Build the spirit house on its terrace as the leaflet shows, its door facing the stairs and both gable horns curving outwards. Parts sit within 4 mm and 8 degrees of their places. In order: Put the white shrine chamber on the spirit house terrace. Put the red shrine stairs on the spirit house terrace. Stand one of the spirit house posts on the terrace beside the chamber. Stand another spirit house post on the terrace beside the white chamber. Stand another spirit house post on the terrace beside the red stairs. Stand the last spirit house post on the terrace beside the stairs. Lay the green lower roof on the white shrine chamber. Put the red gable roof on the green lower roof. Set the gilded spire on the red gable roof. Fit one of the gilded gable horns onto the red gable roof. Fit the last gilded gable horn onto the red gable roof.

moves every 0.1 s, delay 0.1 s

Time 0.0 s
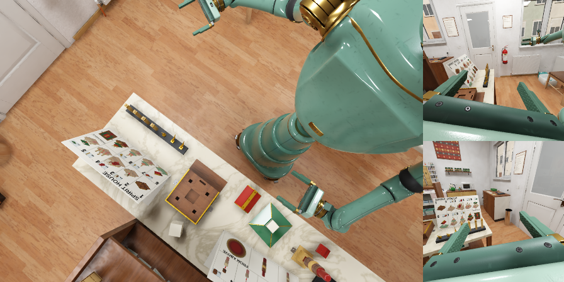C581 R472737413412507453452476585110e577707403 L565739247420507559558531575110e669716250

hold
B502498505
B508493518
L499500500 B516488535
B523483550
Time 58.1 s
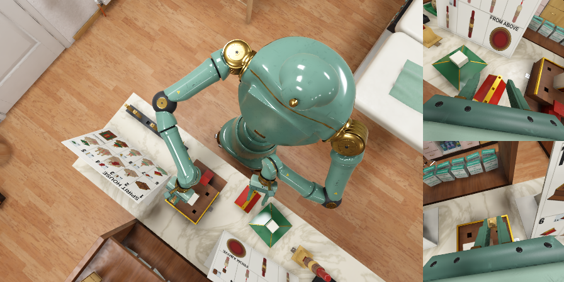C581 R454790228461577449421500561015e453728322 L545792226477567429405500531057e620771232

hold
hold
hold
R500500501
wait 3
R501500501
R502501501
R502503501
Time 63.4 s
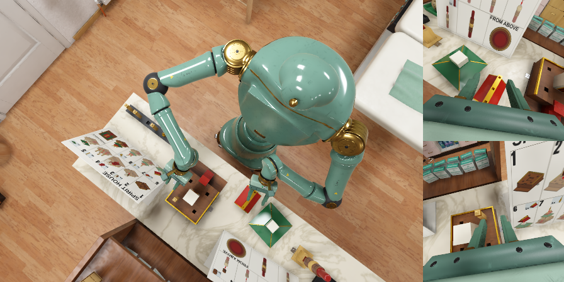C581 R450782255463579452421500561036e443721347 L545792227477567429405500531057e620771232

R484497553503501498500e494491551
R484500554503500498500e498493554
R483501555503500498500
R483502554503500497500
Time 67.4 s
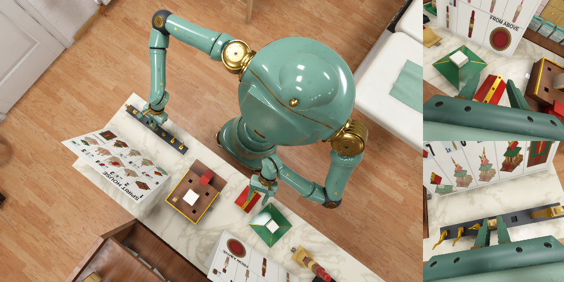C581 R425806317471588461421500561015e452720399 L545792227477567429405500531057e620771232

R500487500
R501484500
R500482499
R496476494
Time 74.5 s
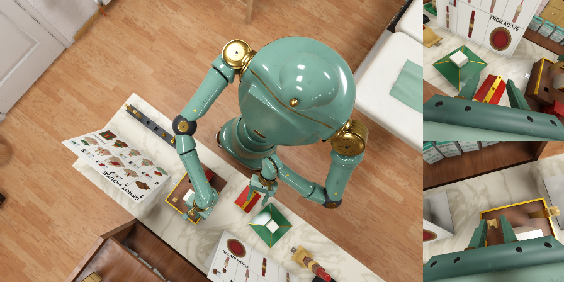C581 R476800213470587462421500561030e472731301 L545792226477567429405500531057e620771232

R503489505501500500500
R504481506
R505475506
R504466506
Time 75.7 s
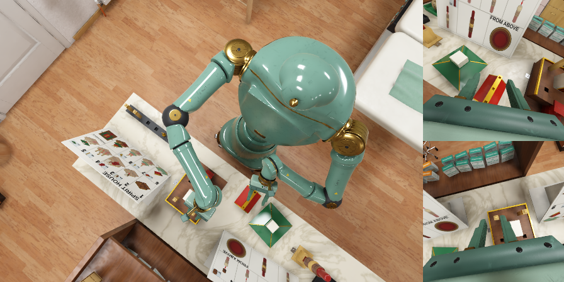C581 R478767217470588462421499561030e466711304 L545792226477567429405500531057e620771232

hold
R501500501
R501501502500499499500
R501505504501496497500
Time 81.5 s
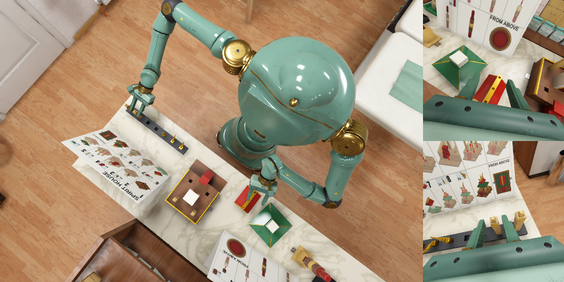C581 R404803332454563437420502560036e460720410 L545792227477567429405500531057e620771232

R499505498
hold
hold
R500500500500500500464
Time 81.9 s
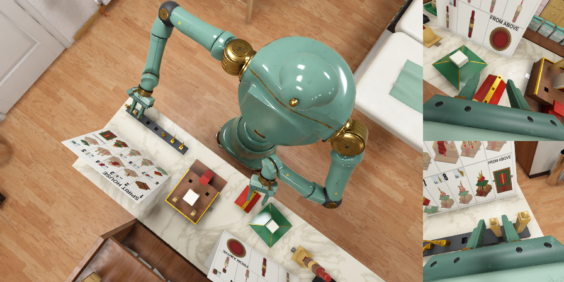C581 R403805331454563438420501560036e459720408 L545792227477567429405500531057e620771232

hold
hold
R501499500
hold
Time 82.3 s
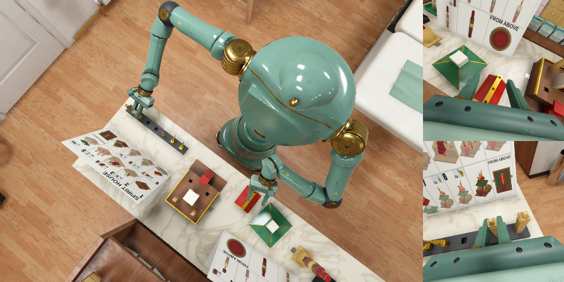C581 R403805331454563438420501560015e459720408 L545792227477567429405500531057e620771232

hold
R501494500
R501488501
R501484501
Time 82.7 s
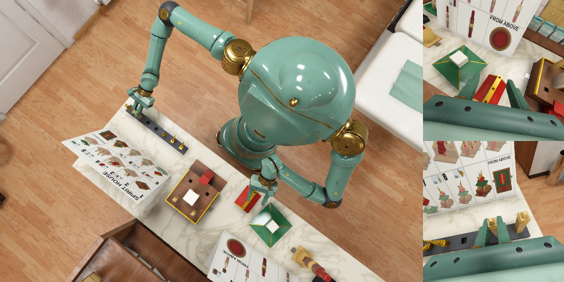C581 R403804331454563438420501560015e460719409 L545792227477567429405500531057e620771232

R501481500
R506478493
R513476484501500500500
R522477473
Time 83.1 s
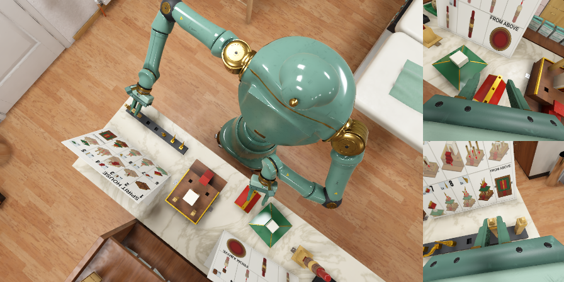C581 R405795329454563437420502560015e461714411 L545792227477567429405500531057e620771232

R529480465
R532483461
R534486460
R534488459
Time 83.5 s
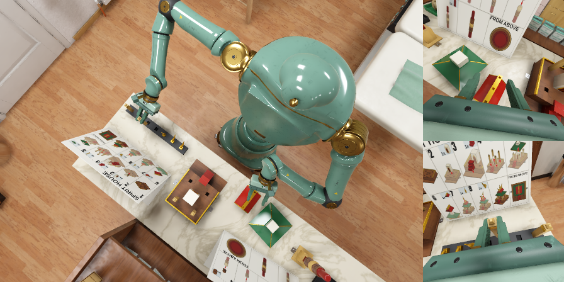C581 R419787312454563438420501560015e458715408 L545792227477567429405500531057e620771232

R534489459
R534491460
R534493459
R535494459e483517460
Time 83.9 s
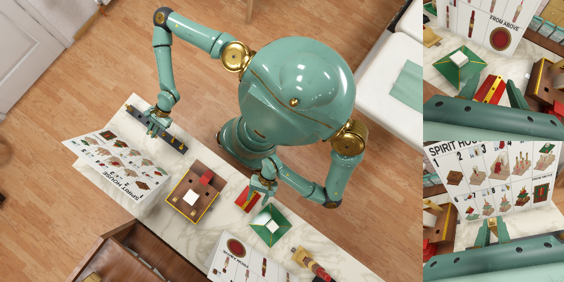C581 R432783297454563438420501560015e451722396 L545792227477567429405500531057e620771232

R534495459e484516455
R534496459500500501500
R535497459
R535498459
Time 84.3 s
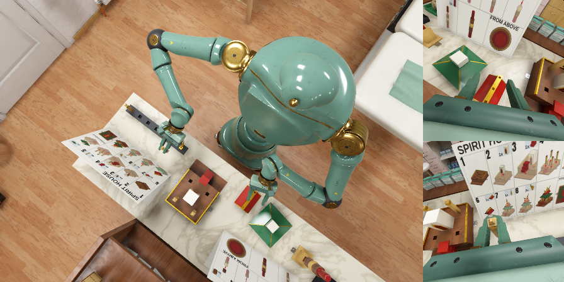C581 R447782279454563438420501560015e445730375 L545792227477567429405500531057e620771232

R535500459
R535503459
R535505460
R532510464
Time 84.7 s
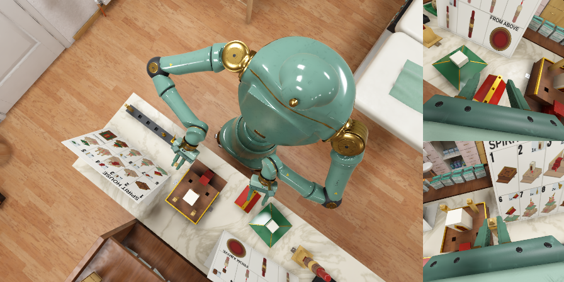C581 R463783259454563438420501561015e446739351 L545792226477567429405500531057e620771232

R527514470e514515460
R517516481e511510475
R507515492
R502510499
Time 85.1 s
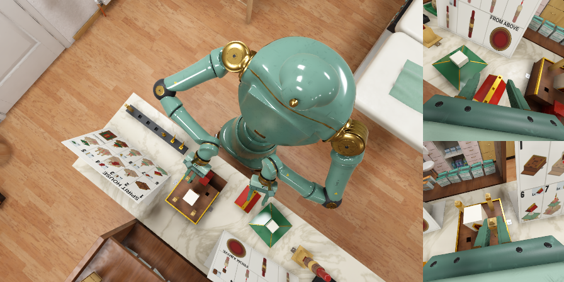C581 R471789250453563438420501561015e451744339 L545792226477567429405500531057e620770232

hold
R500500501
hold
hold
hold
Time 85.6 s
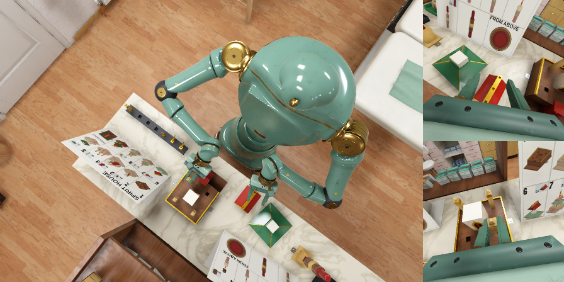C581 R471790250454563438420501560015e451744340 L545792227477567429405500531057e620770232

R500500500
R500501498
R499502497
R499502497
R499502497
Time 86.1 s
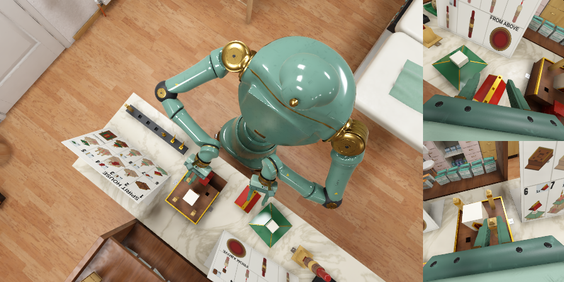C581 R471791249454563438420501560015e451745339 L545792226477567429405500531057e620770232

R499502497
R500503498
R501504500
R500505500
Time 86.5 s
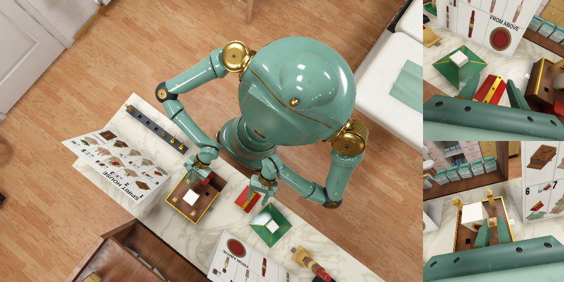C581 R470793248454563438420501560015e452745338 L545792226477567429405500531057e620770232

R500505500
R500504500
R500505501500500500500
R500505501
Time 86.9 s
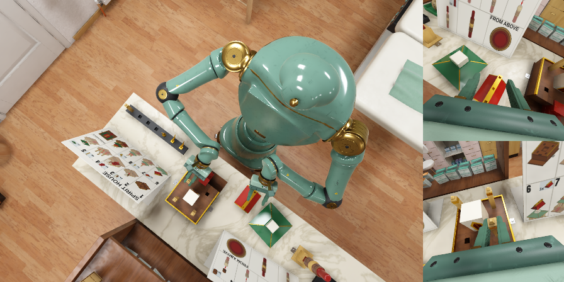C581 R471795248454563438420502560015e452746338 L545792226477567429405500531057e620770232

R500505501
R500505500
R500505500
R500505500
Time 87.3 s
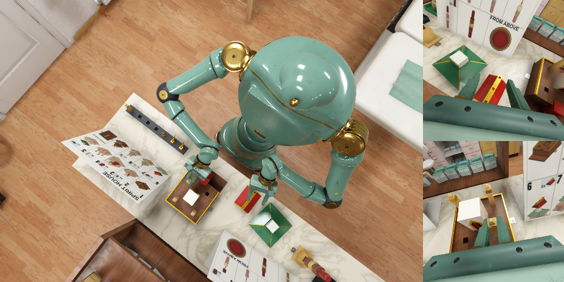C581 R471797248454563438420501560015e453747338 L545792226477567429405500531057e620770232

R500504501
R500504501
R500505501
R500504500
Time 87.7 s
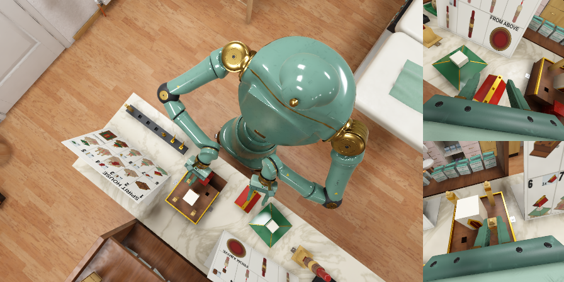C581 R471799248454563438420502560015e453748339 L545792227477567429405500531057e620770232

hold
hold
hold
R500500500
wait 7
R500500500500500500515
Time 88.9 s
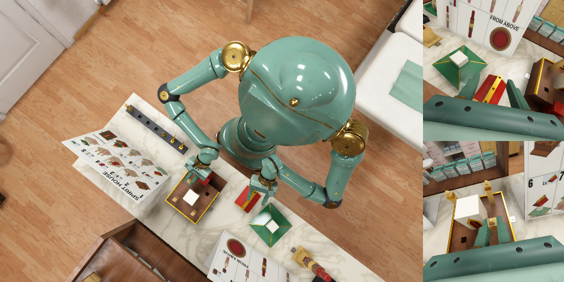C581 R471799248454563438420501560015e453748338 L545792227477567429405500531057e620770232

hold
hold
hold
R501498502
R505493508
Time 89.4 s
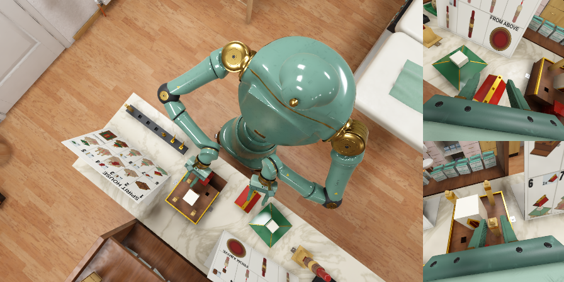C581 R471799248454563438420501560030e453748338 L545792226477567429405500531057e620770232

R509488514
R508484519
R500482523
R484484529
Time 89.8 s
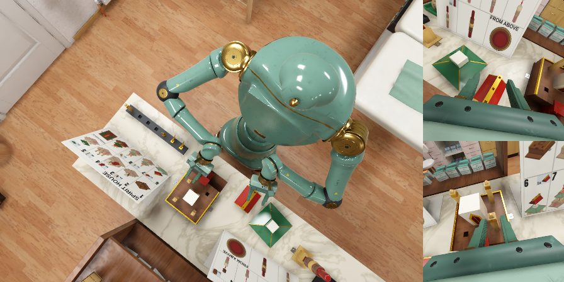C581 R473794254454563438420501560030e451747344 L545792227477567429405500531057e620770232

R469487534
R461490538
R461492538500500500506
R461493538
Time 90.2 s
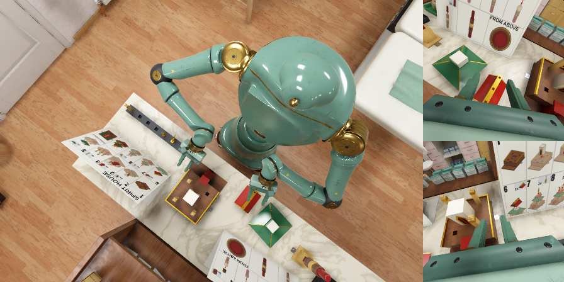C581 R460789269454563438420501560030e446737365 L545792227477567429405500531057e621770232

R462495539500501501500
R462496540
R462497540
R462498541
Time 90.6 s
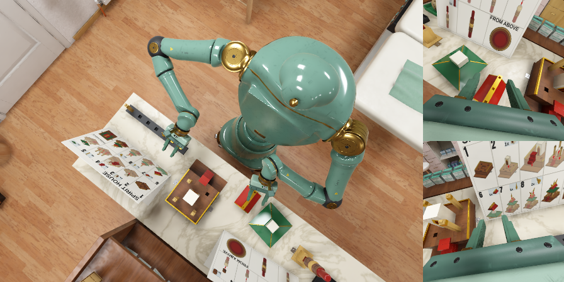C581 R444787286453563438421501561036e448727387 L545792227477567429405500531057e621770232

R463498541
R463499541
R464499541
R464500541
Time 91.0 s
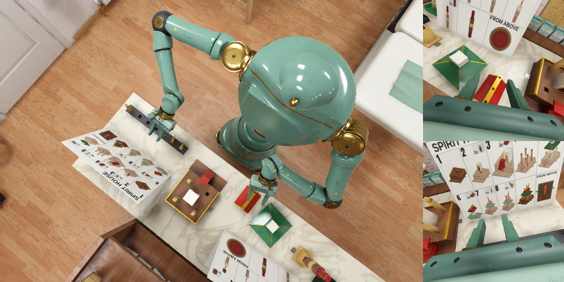C581 R428786303453562438421501561036e455718404 L545792227477567429405500531057e621770232

R465501541
R466502542
R466503543500500501500e514491518
R467504544
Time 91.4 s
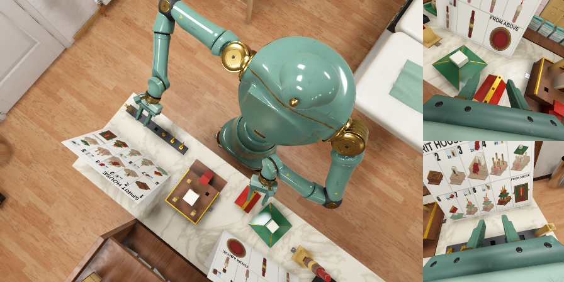C581 R411787324453562438420500561036e462712413 L545792227477567429405500531057e621770232

R469506543
R472510541
R476512535
R483514524
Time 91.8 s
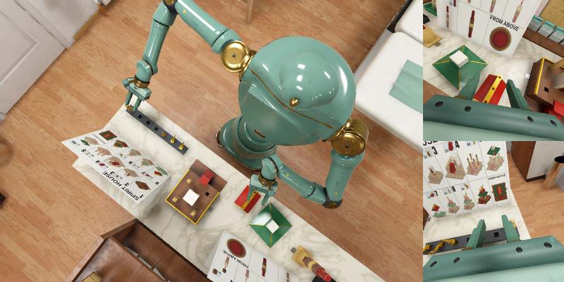C581 R399791341453562437420500561036e465712416 L545792227477567429405500531057e621770232

R491513512
R496508504
hold
hold
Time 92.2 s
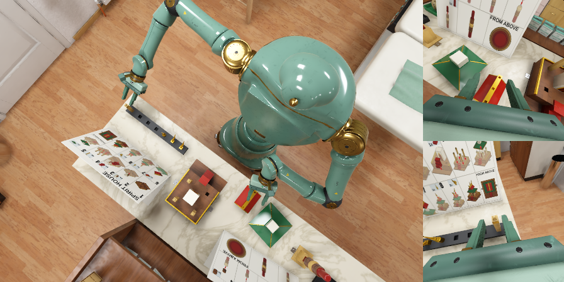C581 R396795344452562438420500561036e465715416 L545792227477567429405500531057e621770232

hold
hold
R497508496499500500500
R494515491499500499500
R493514491499500499500
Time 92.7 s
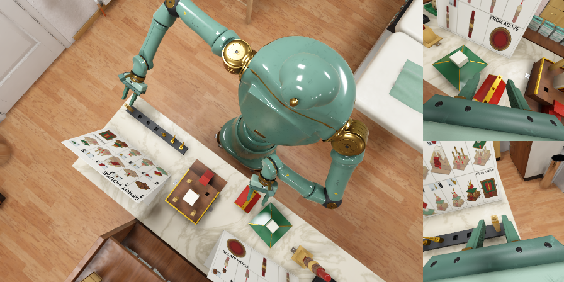C581 R395797343452561437421501561036e464719414 L545792227477567429405500531057e621770232

R496512494
R499510495500499500500e493504492
R499509496
R498509497
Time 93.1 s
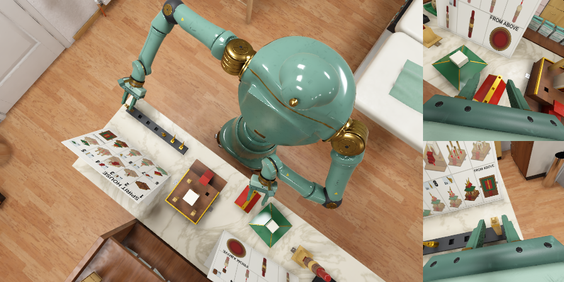C581 R393802340453561436420501560036e461721411 L545792227477567429405500531057e621770232

R498509496500500500500e490496487 Le499502501
R498506498
hold
hold
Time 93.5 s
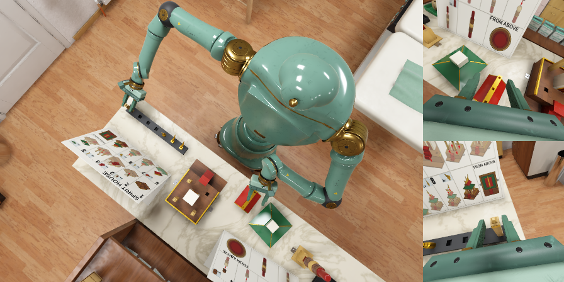C581 R392805339453561436420501560036e458720407 L545792227477567429405500531057e620771232

hold
hold
R501499500500500500464
hold
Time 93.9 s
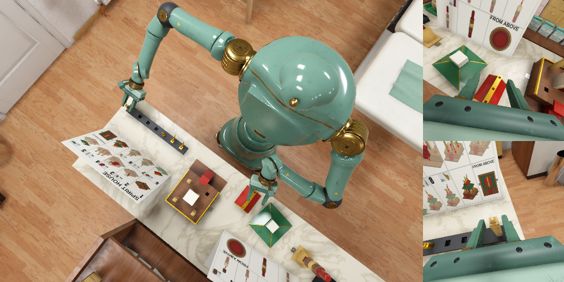C581 R392805339453561436420501560027e458720407 L545792227477567429405500531057e620771232

hold
R501500499
hold
hold
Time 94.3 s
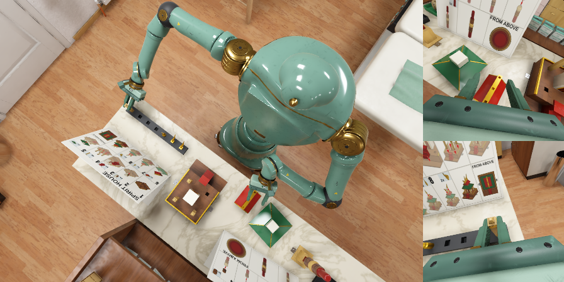C581 R392805339453561437420501560015e458720407 L545792227477567429405500531057e620771232

R501494499
R501487499
R501483500
R501481499
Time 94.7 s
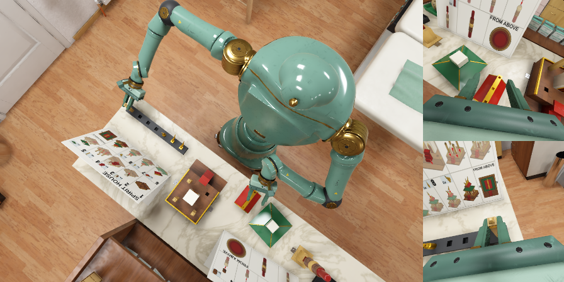C581 R392800339453561436420501560015e460719410 L545792227477567429405500531057e620771232

R508479491500501500500
R516477481
R525478471
R534482464
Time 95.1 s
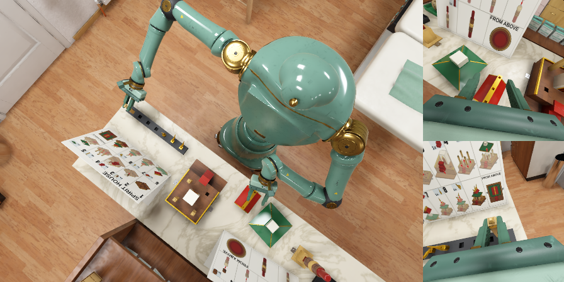C581 R399792332453562437421501561015e462715412 L545792227477567429405500531057e620771232

R536485461
R537489461
R537490460
R537491460
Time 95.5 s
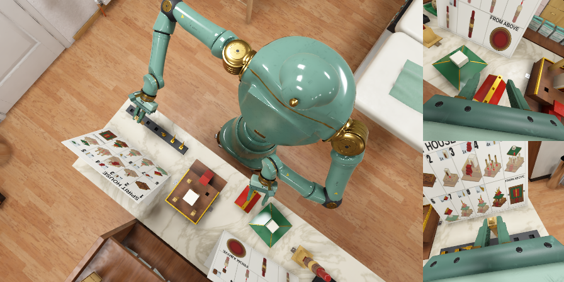C581 R415786315453562437421501561015e460717410 L545792227477567429405500531057e620771232

R537492460
R537492460500500501500
R537493460
R538494460
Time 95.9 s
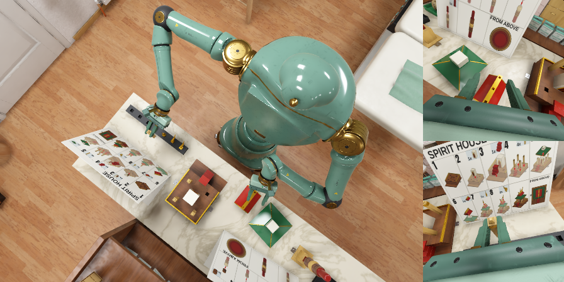C581 R430783298452562437421501561015e452718398 L545792227477567429405500531057e620771232

R539495459e479502451
R538495459
R537496459
R538497460
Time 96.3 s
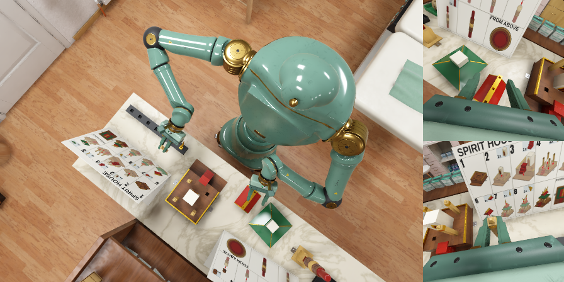C581 R449782278453562438421501561015e444720375 L545792226477567429405500531057e620771232

R538497461
R538498460
R538498459e507508438
R538499460e512507440
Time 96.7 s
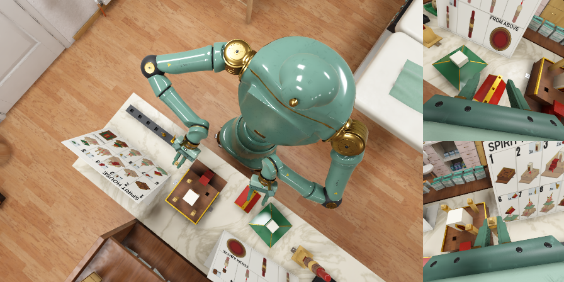C581 R463781262453562438421501561015e443724349 L545792227477567429405500531057e620771232

R538500461499500501500e517509442
R538502461
R538503460
R537505461500499500500
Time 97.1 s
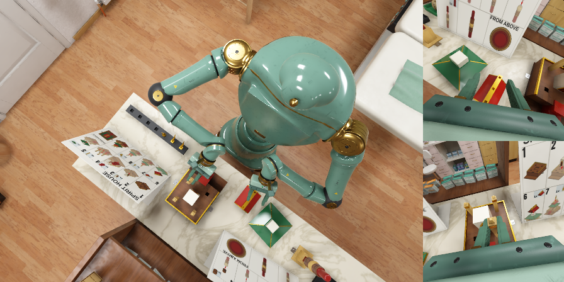C581 R479782245452562438421500561015e452728325 L545792227477567429405500531057e620771232

R535509464
R530512470
R519515481
R509516492
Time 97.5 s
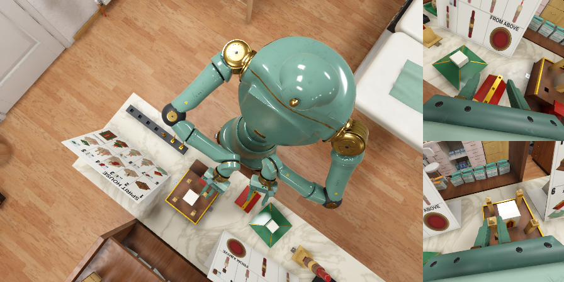C581 R491787232452562438421500561015e463734311 L545792226477567429405500531057e620771232

R502510498
hold
hold
hold
hold
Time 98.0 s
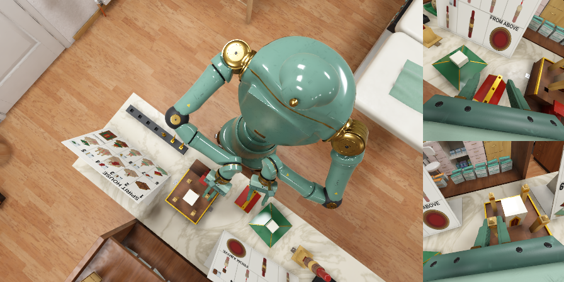C581 R492790231452562437421500561015e464735310 L545792226477567429405500531057e621770232

R500500501
R500502501
R500503501500500499500
R500503501
R499503502500500499500
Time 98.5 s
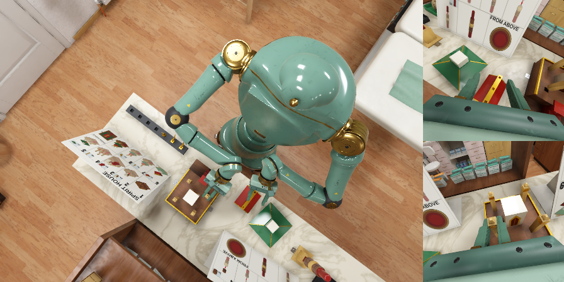C581 R492791232453562437421501561015e464736311 L545792226477567429405500531057e621770232

R499504502501500499500
R500504502
R500504501
R500505501
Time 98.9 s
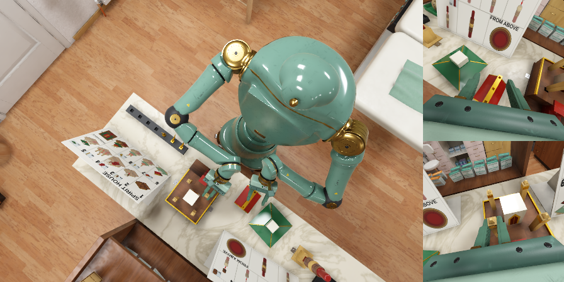C581 R492793232454563438421501561015e464736311 L545792226477567429405500531057e621770232

R500505501
R500505501
R501505500
R500505500e501499498
